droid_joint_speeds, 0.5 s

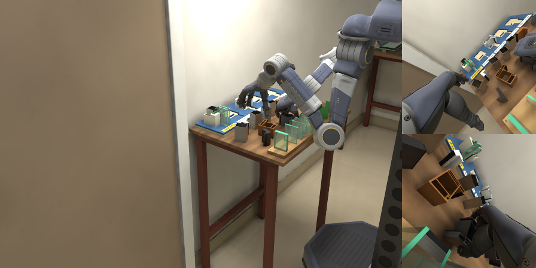R joints -17 54 -88 78 16 -104 79, 392 82 38, 4 -40 -91, 99 11 0, 46, tips 15 5 125, 15 90 126, 6 43 74, -10 41 66, -21 39 60. L joints 87 33 -55 120 52 -98 -17, 388 339 178, 0 -1 -100, -97 26 0, 96, tips 15 12 123, 21 -106 124, 4 -106 125, -13 -107 122, -28 -104 102. Torso joints 647. Base. Camera -464 1627 880, 59 -66 -46, -76 -65 -3

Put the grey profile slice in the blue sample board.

[0.10, 0.09, -0.04, 0.18, 0.04, -0.03, -0.07, 0.72, 0.004, 0.057, -0.008, 0.004, -0.058, -0.006, 0.000, 0.000, -0.007, 0.000, 0.000, -0.007, 0.003, 0.001, -0.008, 0.00, 0.00, 0.00, 0.00, 0.00, 0.00, 0.00, 0.00, 0.000, 0.000, 0.000, 0.000, 0.000, 0.000, 0.000, 0.000, 0.000, 0.000, 0.000, 0.000, 0.000, 0.000, 0.000, 0.001, 0.000, 0.000, 0.000]
